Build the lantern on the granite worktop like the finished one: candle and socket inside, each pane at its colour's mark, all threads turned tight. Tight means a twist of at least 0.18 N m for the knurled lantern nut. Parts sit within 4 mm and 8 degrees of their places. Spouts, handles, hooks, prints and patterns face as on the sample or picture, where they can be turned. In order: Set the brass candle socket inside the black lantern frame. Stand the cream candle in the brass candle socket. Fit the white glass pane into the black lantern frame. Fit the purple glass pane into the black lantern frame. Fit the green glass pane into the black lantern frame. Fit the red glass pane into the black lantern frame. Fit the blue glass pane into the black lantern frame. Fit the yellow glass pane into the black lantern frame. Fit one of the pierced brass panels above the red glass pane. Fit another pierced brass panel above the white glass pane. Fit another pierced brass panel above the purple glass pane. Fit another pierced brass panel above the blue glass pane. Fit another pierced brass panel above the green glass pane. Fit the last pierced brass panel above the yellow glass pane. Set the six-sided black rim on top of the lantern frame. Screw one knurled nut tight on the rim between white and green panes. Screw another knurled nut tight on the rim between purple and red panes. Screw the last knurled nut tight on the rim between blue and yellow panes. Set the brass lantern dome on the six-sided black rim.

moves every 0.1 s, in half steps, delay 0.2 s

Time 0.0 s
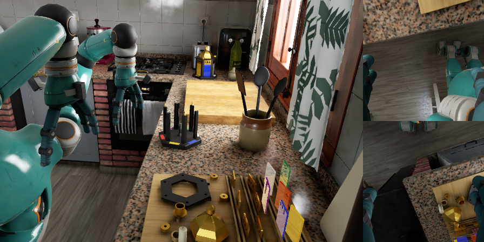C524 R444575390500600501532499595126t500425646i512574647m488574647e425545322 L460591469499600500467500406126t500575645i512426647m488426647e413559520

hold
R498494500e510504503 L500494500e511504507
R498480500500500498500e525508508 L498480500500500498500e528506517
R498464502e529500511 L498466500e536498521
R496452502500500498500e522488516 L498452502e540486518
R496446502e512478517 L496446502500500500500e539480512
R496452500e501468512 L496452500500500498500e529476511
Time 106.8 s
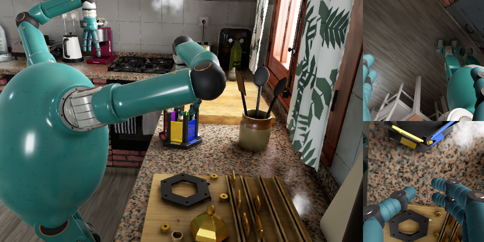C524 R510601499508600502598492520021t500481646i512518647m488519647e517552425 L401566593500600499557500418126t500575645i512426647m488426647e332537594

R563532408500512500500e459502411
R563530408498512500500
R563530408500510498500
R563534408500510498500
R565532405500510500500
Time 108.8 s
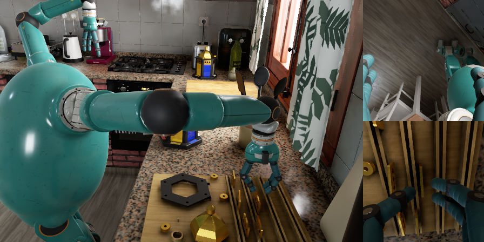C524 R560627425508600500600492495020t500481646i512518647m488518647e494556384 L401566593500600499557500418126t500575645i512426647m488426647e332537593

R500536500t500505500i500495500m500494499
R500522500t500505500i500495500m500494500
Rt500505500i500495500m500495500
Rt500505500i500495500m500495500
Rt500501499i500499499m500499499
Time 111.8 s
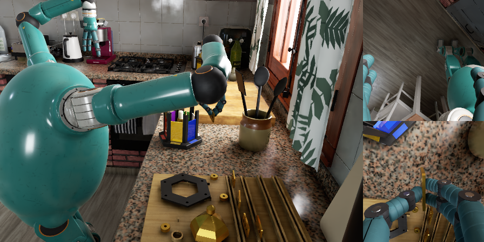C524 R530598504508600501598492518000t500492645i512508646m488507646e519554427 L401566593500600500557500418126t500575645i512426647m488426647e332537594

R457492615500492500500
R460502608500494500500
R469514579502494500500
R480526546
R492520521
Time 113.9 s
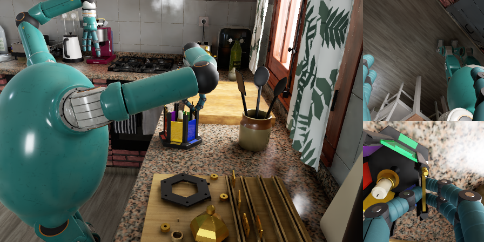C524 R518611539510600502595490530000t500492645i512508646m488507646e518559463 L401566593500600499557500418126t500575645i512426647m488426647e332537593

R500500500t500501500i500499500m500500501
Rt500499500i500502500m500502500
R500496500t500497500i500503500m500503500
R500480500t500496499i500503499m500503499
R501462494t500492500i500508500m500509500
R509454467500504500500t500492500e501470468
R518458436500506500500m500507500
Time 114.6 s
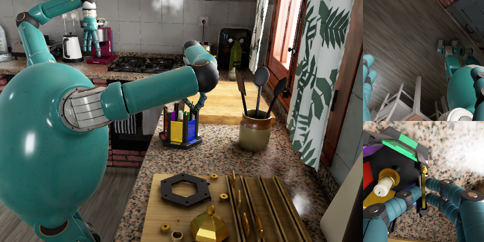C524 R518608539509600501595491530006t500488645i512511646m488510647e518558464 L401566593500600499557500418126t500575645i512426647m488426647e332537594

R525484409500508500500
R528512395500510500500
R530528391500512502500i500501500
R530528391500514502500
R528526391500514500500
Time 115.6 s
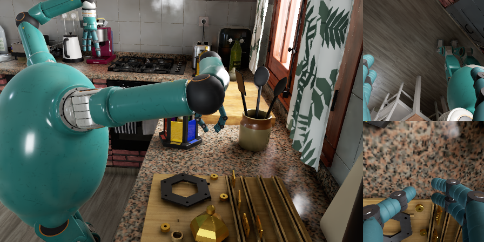C524 R531612487509600500599491509021t500481645i512518647m488518647e516556415 L401566593500600499557500418126t500575645i512426647m488426647e332537593

R530526391500514500500
R530526391500514500500
R530526391500514500500
R530526391500514500500
R530528391500512500500
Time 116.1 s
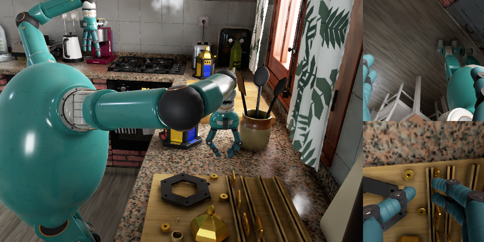C524 R539619456508600500600492495021t500481645i512518647m488518647e502556392 L401566593500600499557500418126t500575645i512426647m488426647e332537594

R528526397500510500500
R524520413498508500500
R518514436
R509510465500502500500
hold
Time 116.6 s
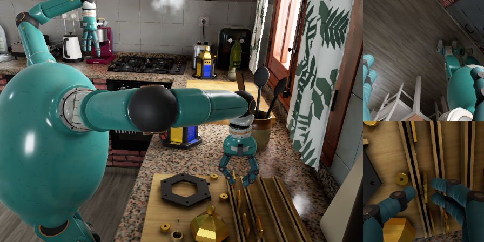C524 R546626430508600499599492485021t500481645i512518647m488518647e489553380 L401566593500600499557500418126t500575645i512426647m488426647e332537594

R500500500
hold
R500502502t500503500i500496500m500496500
R500520502t500504500i500495500m500495500
R498540502498500500500
R498544500t500504500i500495500m500495500
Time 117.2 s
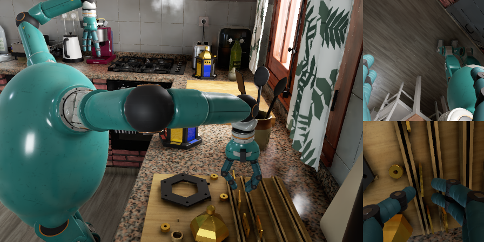C524 R547627427508600499598492485020t500481645i512518647m488518646e487552379 L401566593500600499557500418126t500575645i512426647m488426647e332537593

R500536500t500504500i500495500m500495500
R500520500t500504500i500495500m500495500
Rt500504500i500495500m500495500
Rt500504500i500495500m500495500
R500500500t500504500i500495500m500495500
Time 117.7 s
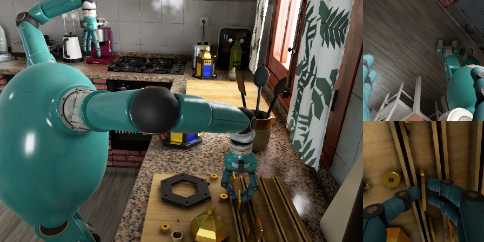C524 R547636427508600498599492485006t500487645i512511647m488510647e489554381 L401566593500600499557500418126t500575645i512426647m488426647e332537593

Rt500503499i500497499m500497499
Rt500511495i500492496m500492496
Rt500518490i500486492m500486492
Rt500520489i500485492m500485492
Rt500520489i500485492m500484492
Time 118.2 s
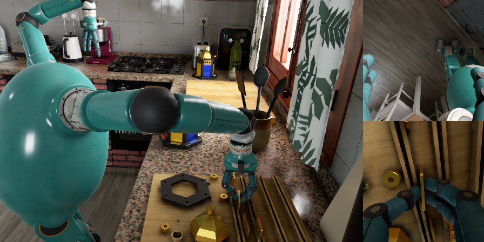C524 R547636427508600498598492485000t500490645i512507647m488507647e489554381 L401566593500600499557500418126t500575645i512426647m488426647e332537593

Ri500485493
R500496500
R498478502
R495458509
R482448540500504500500
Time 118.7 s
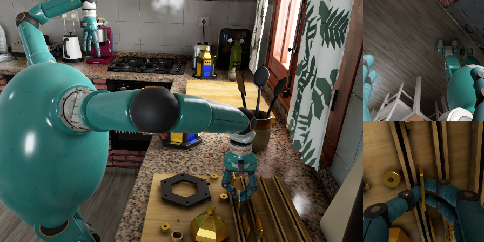C524 R547635427508600498599492485000t500491645i512506646m488506646e489554381 L401566593500600499557500418126t500575645i512426647m488426647e332537593

R465446576500508500500
R455450599500512500500
R452454605500514502500
R452456605500516502500
R452454605500516500500e556506557
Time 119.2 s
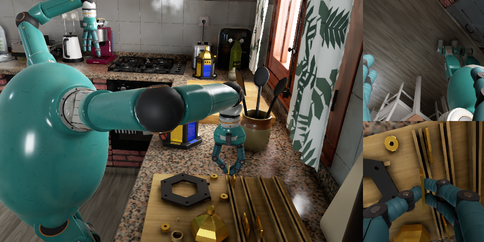C524 R539622444508600498597491478000t500491645i512506646m488506646e492554383 L401566593500600499557500418126t500575645i512426647m488426647e332537593

R450454607502518500500e557500567
R450454607502520500500e556496579
R450458605500520502500e555492587
R452454605500520502500
R452456605500520502500
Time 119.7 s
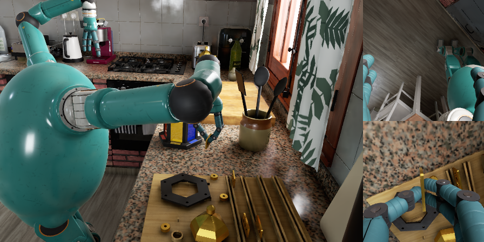C524 R525609473508600497592491462000t500491645i512506646m488506646e507555399 L401566593500600500557500418126t500575645i512426647m488426647e332537593

R452456607500520500500
R452456605500520500500
R450458605502520500500e509472614
R448464609502520500500e499472617
R448472609500518500500e489474620
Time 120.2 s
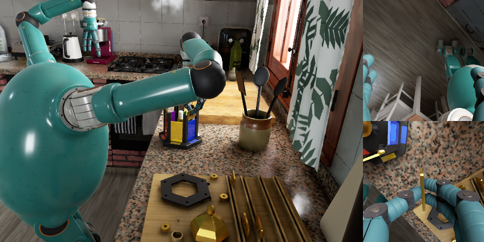C524 R512597502507600495584492446000t500491645i512506646m488506646e518551429 L401566593500600500557500418126t500575645i512426647m488426647e332537593

R448482611500516500500
R449490613502514500500
R450504609502512500500
R453518599502510500500
R468538565502506500500
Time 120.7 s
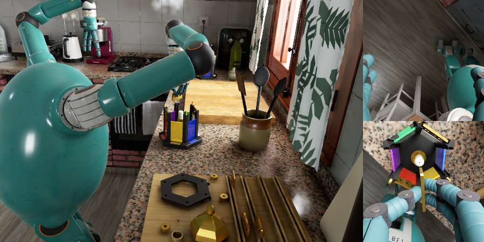C524 R498591533506600494574492433000t500491645i512506646m488506646e514545462 L401566593500600500557500418126t500575645i512426647m488426647e332537593

R487548529
R499532508502502500500
R500510500
hold
hold
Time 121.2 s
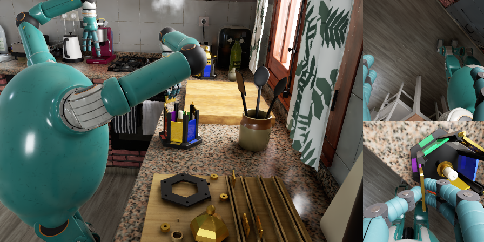C524 R493599545506600494571492430000t500491645i512506646m488506646e510549477 L401566593500600499557500418126t500575645i512426647m488426647e332537593

R502506500
R504514500
R502518500
R500520500
R500532500
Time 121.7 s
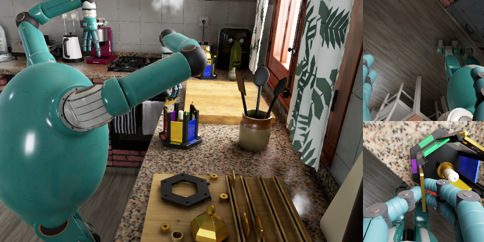C524 R493602545506600495571492430000t500491645i512506646m488506646e511550477 L401566593500600499557500418126t500575645i512426647m488426647e332537593

R500542500
R500538500
R500526500
R498514500
hold
